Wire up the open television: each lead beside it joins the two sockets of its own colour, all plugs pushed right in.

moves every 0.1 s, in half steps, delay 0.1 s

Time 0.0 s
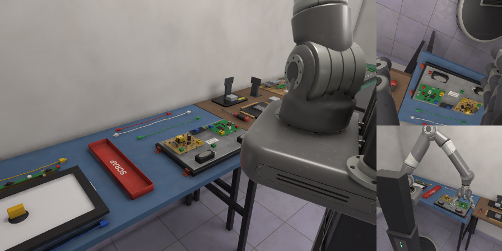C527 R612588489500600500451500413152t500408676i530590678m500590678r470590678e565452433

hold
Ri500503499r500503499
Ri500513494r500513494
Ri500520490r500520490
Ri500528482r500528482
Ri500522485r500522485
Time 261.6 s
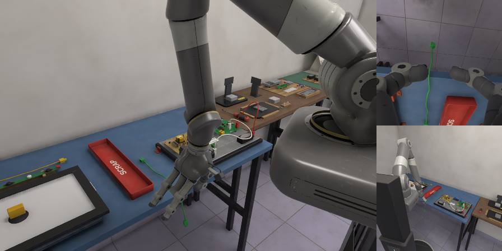C527 R504644410490599505429497430031t500472658i530625657m500526660r470625657e502478385

R501576496510496514500e438608449
R499580502509496516500e447612476
R502570505509498516500e461600485
R501552503506498513500e473578486
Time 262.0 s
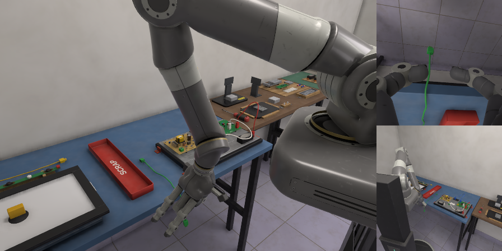C527 R504660409481598511431494428031t500472658i530625657m500526660r470625657e490498376

R501526498504500506500e488540491
Re497512497
hold
hold
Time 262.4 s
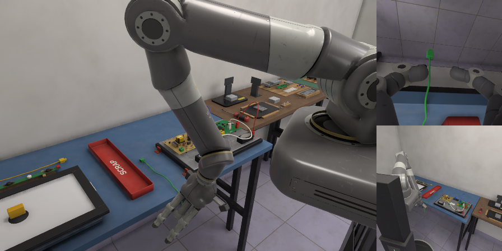C527 R504665409477596514431494428031t500472658i530625657m500526660r470625657e487509375

R498522506504506501500
R498546512509514503500
R498556512511516506500
R498554512512516507500
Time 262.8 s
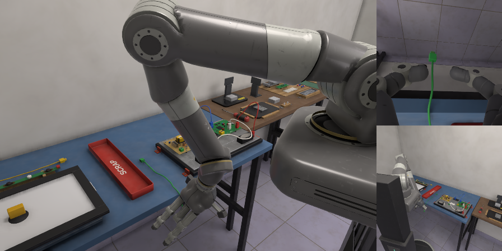C527 R504671411476595519427495432031t500472658i530625657m500526660r470625657e485515372

R496552518512516507500
R490550522511514506500
R483538528507508503500
R481524529
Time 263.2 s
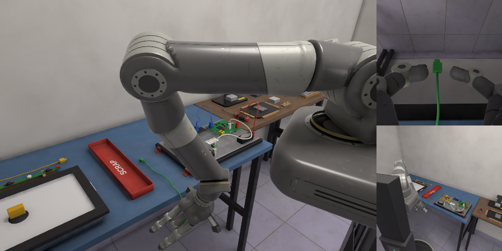C527 R502683416475592529420497440031t500472658i530625657m500526660r470625657e484530367

R487510519500500500500
R495502507
hold
R500500500
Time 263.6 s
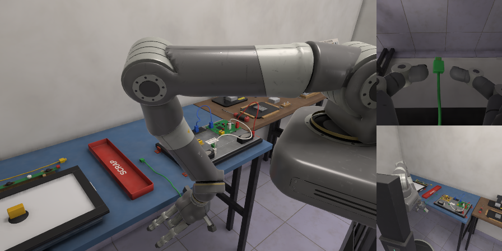C527 R500685419475592530420498441031t500472658i530625657m500526660r470625657e483533369

Rt500504500m500496500
Rm500495500
R502498501502502501500t500504500m500495500
Rt500503500m500495500
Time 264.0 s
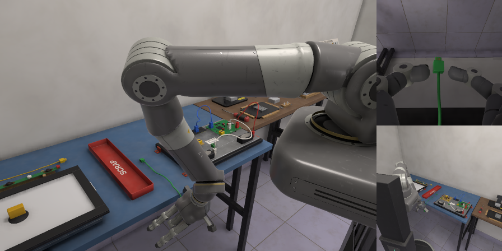C527 R500685419475592530420498441025t500474658i530625657m500523660r470625657e483533369

Rt500503500m500495500
R500500500t500503500m500495500
Rt500503500m500495500
Rt500504500m500495500
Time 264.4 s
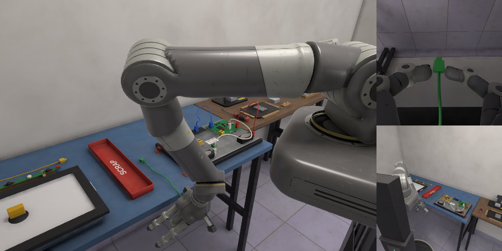C527 R500685419475592531419498441017t500477658i530625657m500517660r470625657e483533368

Rt500504500m500495500
Rt500500499m500499499
Rt500507495i500497503m500488492r500498502
Rt500514491i500494505m500476484r500494505
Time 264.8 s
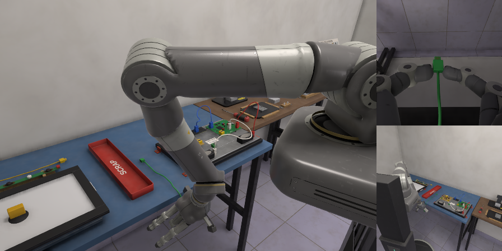C527 R500685419475592531419498441013t500479658i530625657m500515661r470625657e483533368

Rt500520488i500493506m500470478r500491507
Ri500492506m500472480r500492507
Rt500520488i500492506m500470480r500492506
Ri500492506r500492506
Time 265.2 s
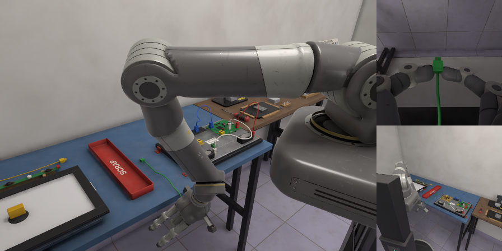C527 R500685419475592531419498441009t500480657i530617663m500513659r470617664e483533368

Ri500508494r500509493
Ri500513490m500470479r500513489
hold
hold
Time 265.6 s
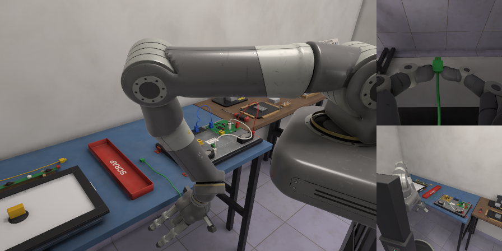C527 R500685419475592531419498441009t500480657i530623659m500513659r470621660e483533368

Rr500506495
hold
Rr500504496
hold
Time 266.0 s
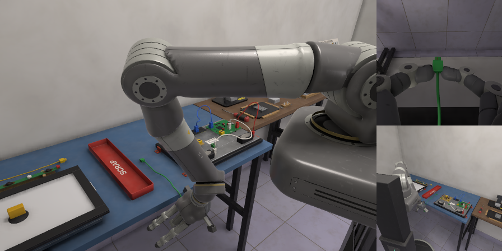C527 R500685419475592531419498441009t500480657i530626656m500513659r470626656e483533368

hold
hold
R505470493489488489500
R511438487479476477500
R512414492477478476500e524366586
